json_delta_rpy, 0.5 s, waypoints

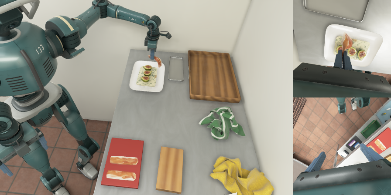R 369 -194 243, 0 0 -100, 0 100 0, 110. L 220 620 117, 1 0 -100, 54 -84 1, 4. Base. Camera 867 -230 902, -43 54 -73, 76 64 3

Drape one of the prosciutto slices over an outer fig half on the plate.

{"right": {"position": {"x": -0.1, "y": 0.0, "z": 0.0}}, "left": {"position": {"x": -32.8, "y": -22.0, "z": -48.4}, "rotation": {"roll": 0.0, "pitch": 0.2, "yaw": 7.4}, "grip": 0.06}}
